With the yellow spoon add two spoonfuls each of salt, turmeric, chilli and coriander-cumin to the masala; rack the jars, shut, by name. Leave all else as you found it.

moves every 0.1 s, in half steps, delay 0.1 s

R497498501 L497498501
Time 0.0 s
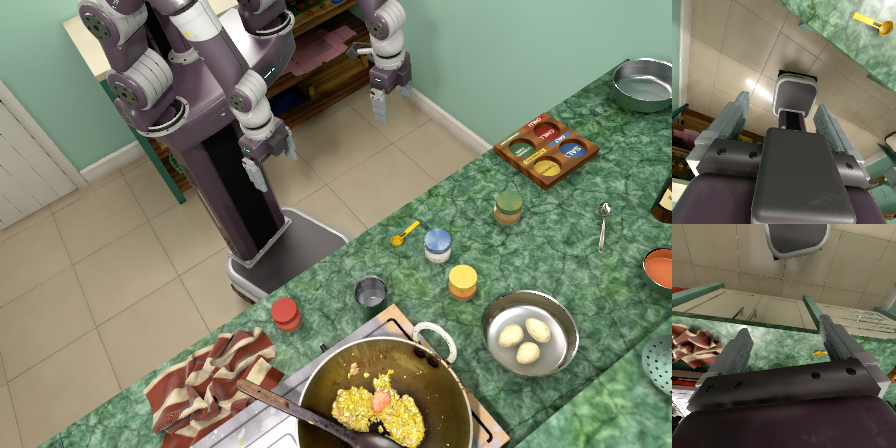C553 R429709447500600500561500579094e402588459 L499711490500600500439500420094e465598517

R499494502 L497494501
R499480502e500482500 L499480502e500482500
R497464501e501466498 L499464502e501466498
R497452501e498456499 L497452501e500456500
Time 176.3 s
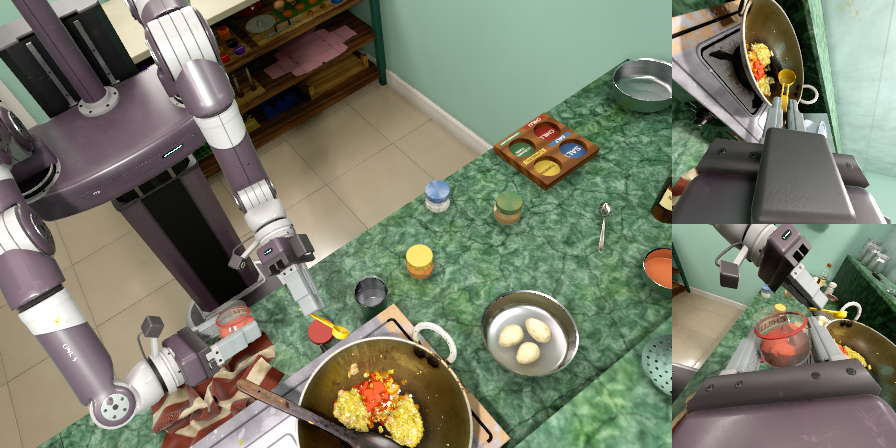C553 R428691348574526563567457439063e357633358 L457697355541541419463426444010e425608418

L474588581523514467500
L473588583523516467500
L475586584522516468500
L475586584522514468500
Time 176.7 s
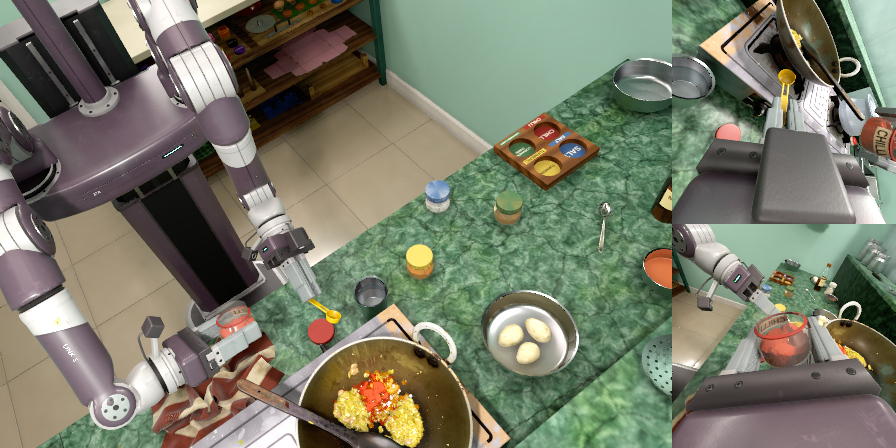C553 R428691348574526562567457439063e357633358 L451717372542545421440449439010e427624417

L476588582524514468500
L476588582524516468500
L475586584524516468500
L477586581523514469500
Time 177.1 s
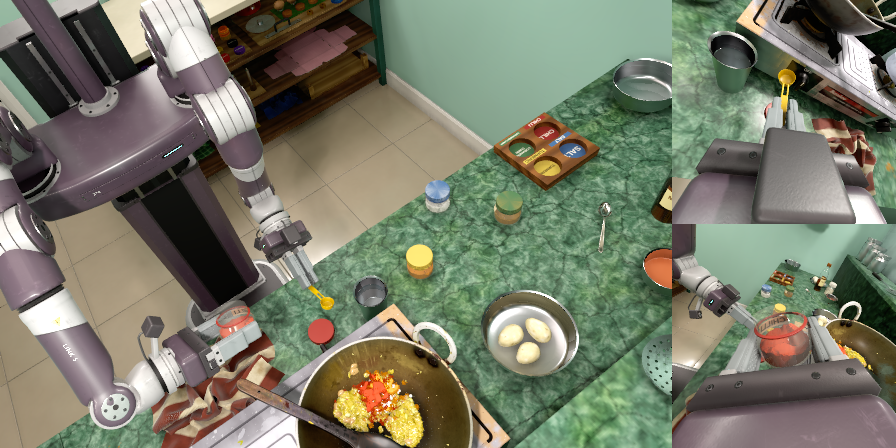C553 R428691348574526562567457439063e357633358 L445737390544548424423477440010e428645421

L485588558521512475500
L494586531518510480500
L500566513512506491500
L500540504505502498520
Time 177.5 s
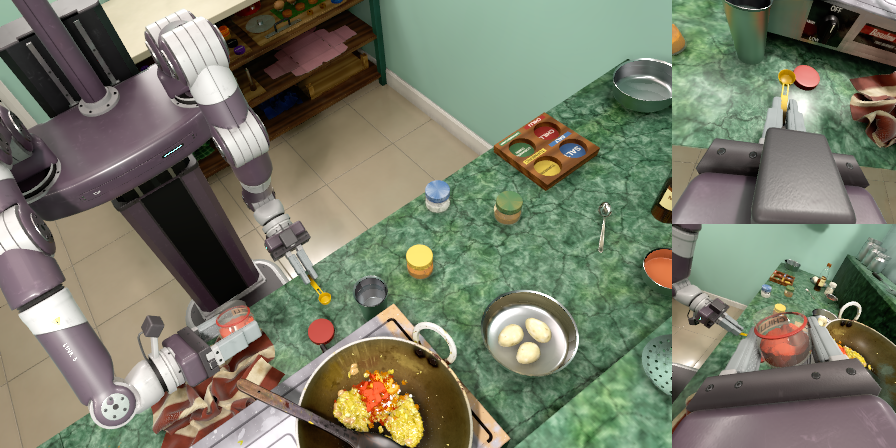C553 R428691348574526562567457439063e357633358 L443756401547550427416499446010e427662425

L497518501
hold
hold
hold
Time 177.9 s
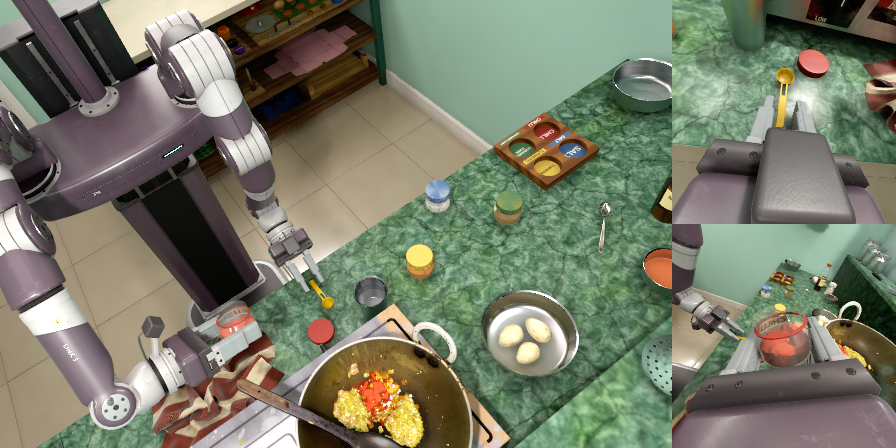C553 R428691348574526563567457439063e357633358 L443760401546551427416500446030e426664426

hold
hold
hold
hold
L499474502
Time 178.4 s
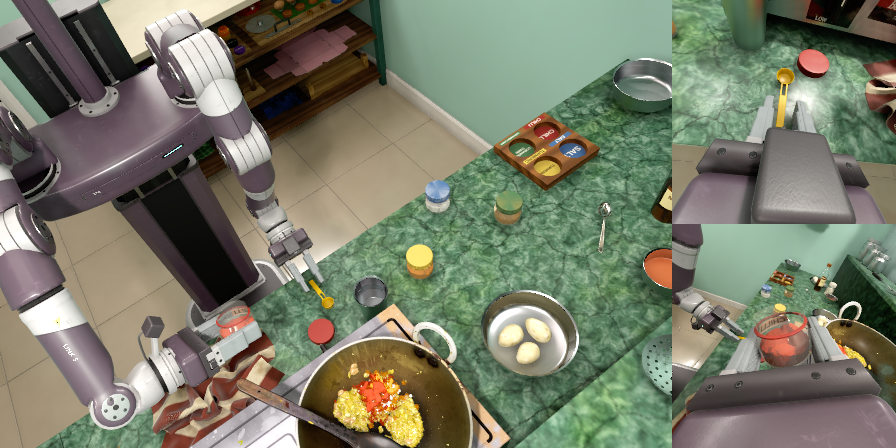C553 R428691348574526563567457439063e357633358 L443760401546551428416500446030e426664426

L500452496505500503500
L504456472521502516500
L506474451538502530500
L507486440548500537500
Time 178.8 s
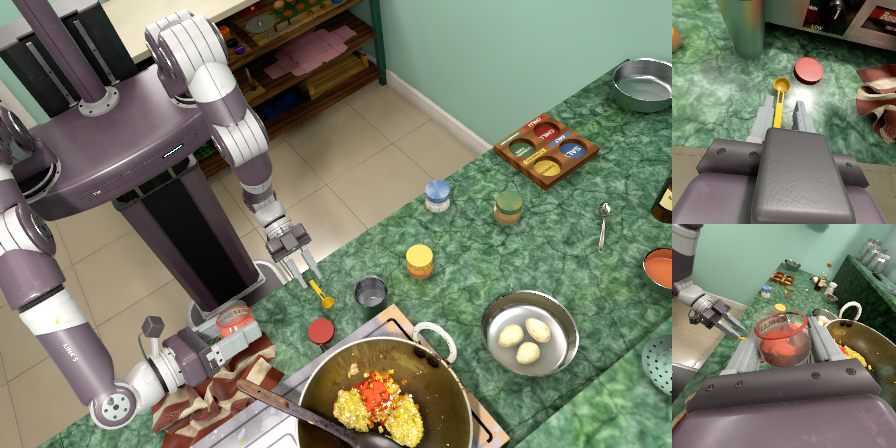C553 R428691348574526563567457439063e357633358 L443752397541563434415499447030e429646419

L506494439552498538500
L507494440555496537500
L506492442556496535540
L505488441556496535540
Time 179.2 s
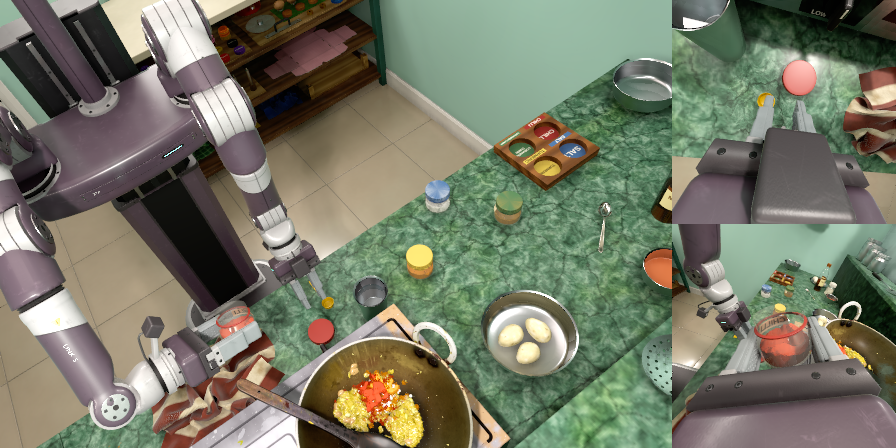C553 R428691348574526562567457439063e357633358 L446751383520591464417496444030e429628410

L504490446554496531540
L505502462540496522513
L502516479524496511500
L499514493511498506500
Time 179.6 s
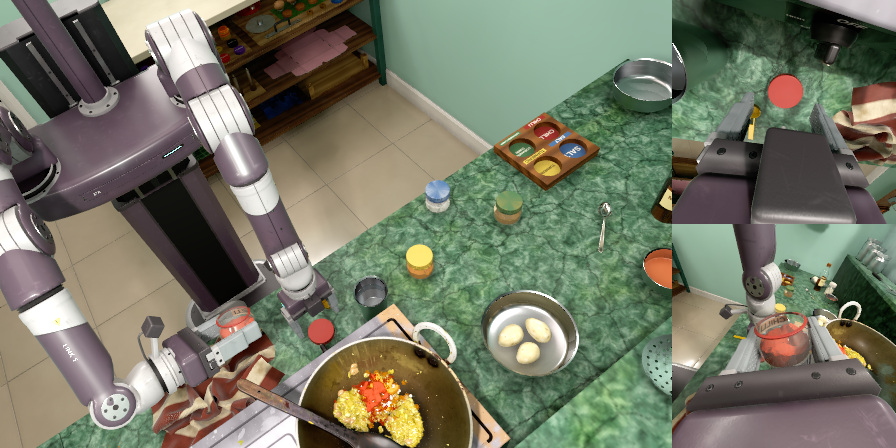C553 R428691348574526562567457439063e357633358 L447751374503600496419499441082e430631405

hold
hold
hold
hold
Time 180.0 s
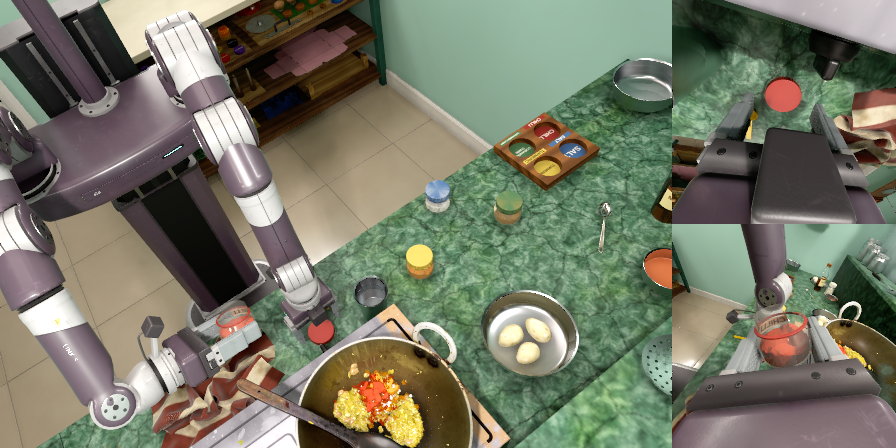C553 R428691348574526563567457439063e357633358 L447753373500600500420500440082e431634404

L501518503
L501538503
L502542501
L502534501
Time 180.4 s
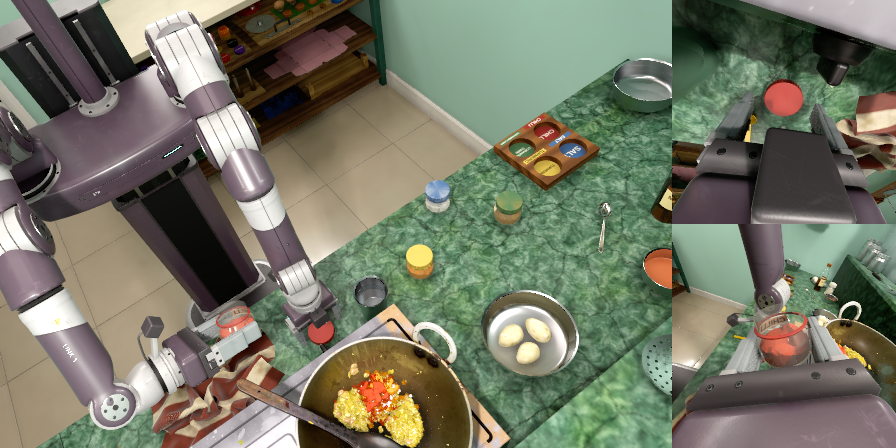C553 R428691348574526562567457439063e357633358 L447758373500600501420500440082e431641404

L501520503
hold
hold
L499498502498500499468
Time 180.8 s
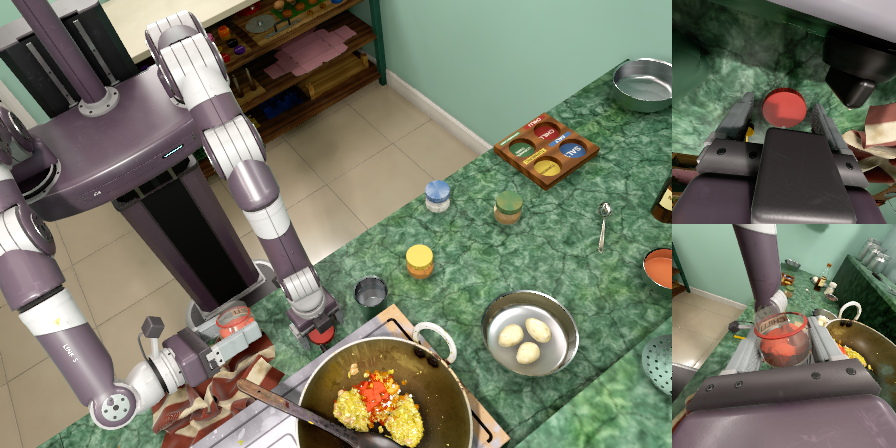C553 R428691348574526563567457439063e357633358 L447762373500600500420500440082e431644404

L499498502
hold
hold
hold
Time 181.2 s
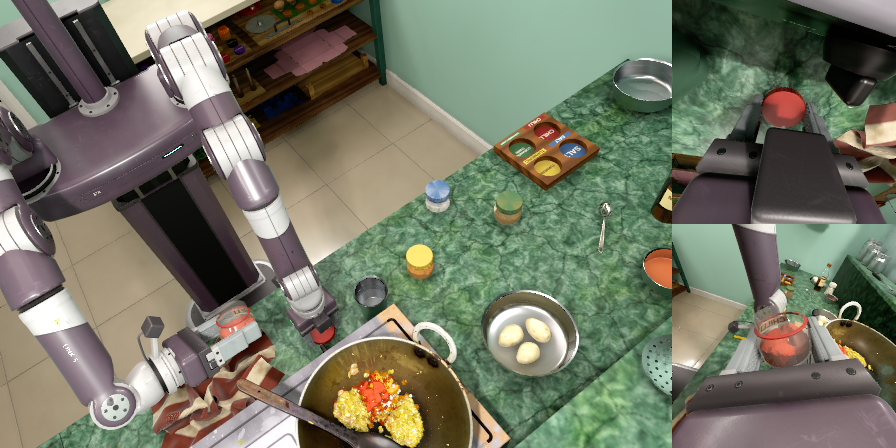C553 R428691348574526563567457439063e357633358 L447762373500600500420500440057e431644404

hold
R489504517510500503500 L499470502500498500490
R478512532520500504500 L499440502500492500500
R473514538523500503500 L498412504502470501500
R473516538525500504500 L498392504502442501500
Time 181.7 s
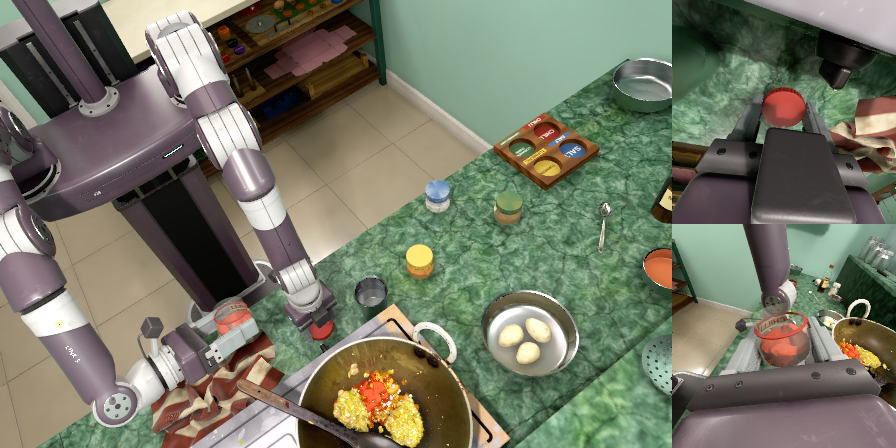C553 R425694353573520565568467434063e356635358 L447751373500600499427500432057e431632404

R478524536527500505500 L498380504502424501500
R486532531526500507500 L498378504502416501500
R498540524524500506500 L498378504501412503500
R507546520523500503500 L499378502501412503500
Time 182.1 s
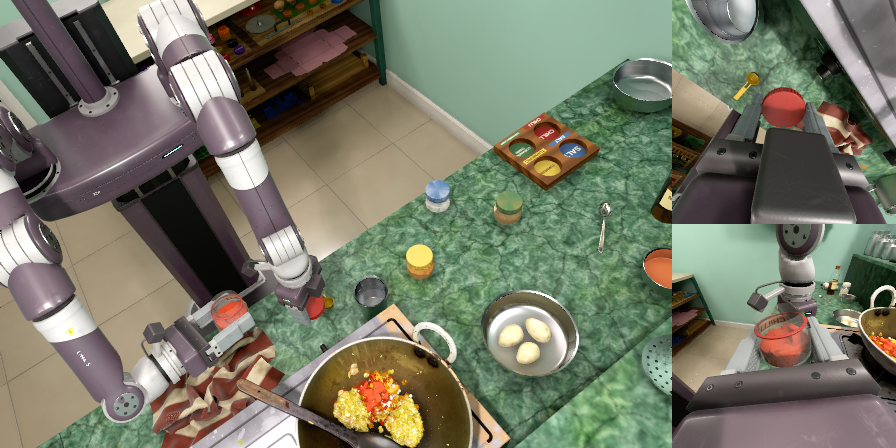C553 R422701359572511568569483430063e356643358 L447725373501600499479499402057e429610409

R511550517523502503500 L499378502502412501500e487410527
R512550516522502505500 L496380503502412501500
R511542513518502505500 L489384499502408501500
R509530509512502502500 L479398493501404503500
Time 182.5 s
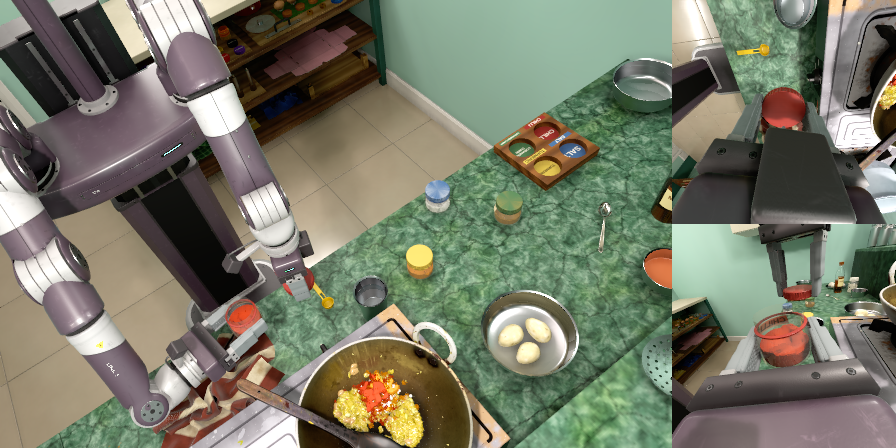C553 R425711362572501569569498428063e358659360 L447699373501600500545499411057e424591416

R503516506506502501500 L451444478499408502500
R501504503 L422494463502416501500
L408530455502426501500
L409546453499438502500
